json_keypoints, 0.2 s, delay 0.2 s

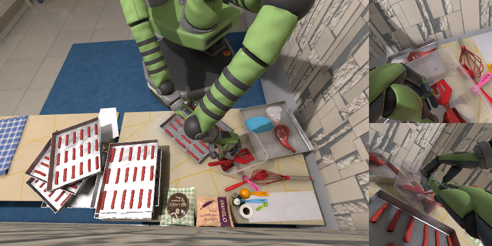R 396 482 366, 3 39 -92, 8 92 39, 31, tips 62 122 85, 27 162 113, 4 174 119. L 397 640 399, 8 13 -99, 91 -41 2, 33, tips 15 -17 147, 24 -64 144, 6 -65 144. Camera 648 750 1117, -28 -41 -87, -72 69 -9
{"right": {"points": [391.7, 435.9, 476.6, 393.8, 458.6, 356.0, 397.7, 505.6, 375.8], "thumb": [62.2, 121.7, 84.8], "index": [27.2, 162.2, 112.5], "middle": [4.3, 173.6, 118.9]}, "left": {"points": [387.8, 624.2, 517.6, 421.4, 628.8, 399.4, 373.0, 650.3, 398.4], "thumb": [14.7, -16.7, 146.7], "index": [23.6, -64.4, 143.6], "middle": [6.3, -64.7, 143.7]}}

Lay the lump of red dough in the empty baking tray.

{"right": {"points": [391.6, 436.6, 475.8, 393.5, 458.7, 355.2, 397.5, 504.8, 374.1], "index": [27.2, 160.1, 114.9], "middle": [3.7, 172.4, 120.2]}, "left": {"points": [389.3, 627.6, 483.4, 423.0, 632.5, 365.4, 374.7, 653.9, 364.3], "thumb": [14.6, -16.8, 146.7], "index": [23.6, -64.5, 143.7], "middle": [6.3, -64.8, 143.6]}}
